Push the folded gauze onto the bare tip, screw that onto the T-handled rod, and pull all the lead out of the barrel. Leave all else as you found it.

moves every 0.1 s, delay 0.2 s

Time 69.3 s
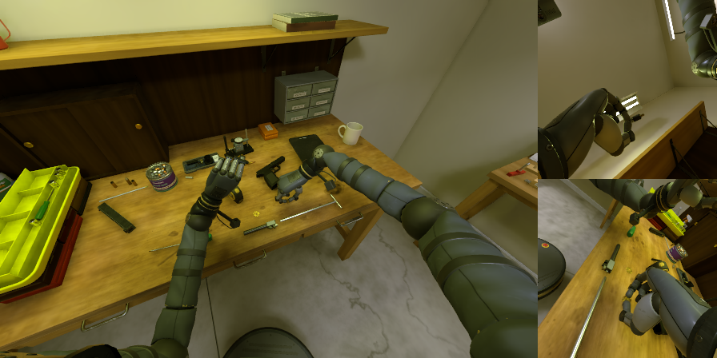C546 R518647359496600500406496466000t518535607i519556608m506544566r490541559l479540554e577585303 L480585354530466589451574545000t517463606i519449608m507455565r490458558l478459553e446634247 E503546

R504515503501492497500
R502508501 L501499499t501497499i501505496
hold
hold
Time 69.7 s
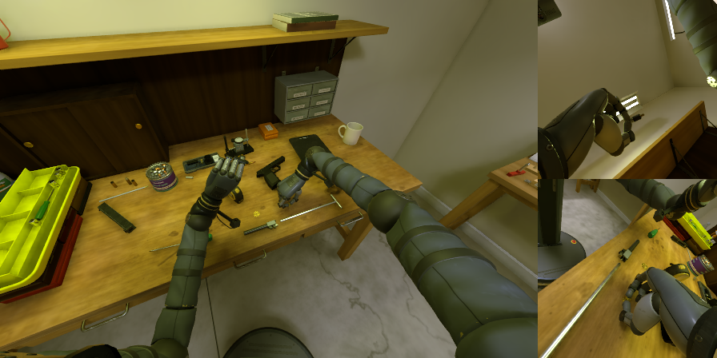C546 R520653360500600500412499452000t518535607i519556608m506544566r490541559l479540554e565584305 L480585354530466589451574545000t517463606i519449608m507455565r490458558l478459553e446634247 E503546

hold
Rt500503498i500497498
Rt500501499i500499499
Rt500499500i501500500
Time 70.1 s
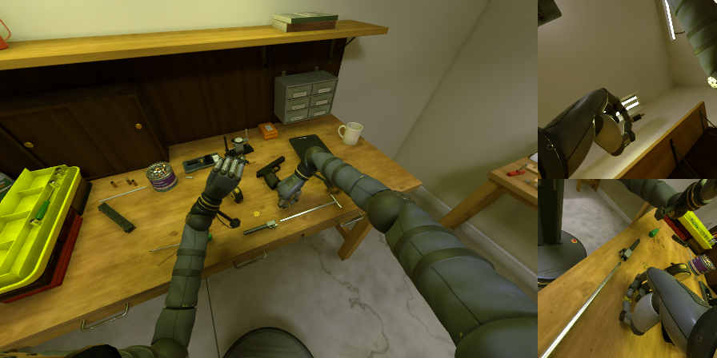C546 R520653360500600500412500452000t518535607i519556608m506544566r490541559l479540554e565584305 L480585354530466589451574545000t518463606i519449608m507455565r490458558l478459553e446634247 E503546

Rt500498500i500502500
Rt500497500i499503500
Rt500496502i499504500
Rt500494502i499508500m500500502r500500502l500500502
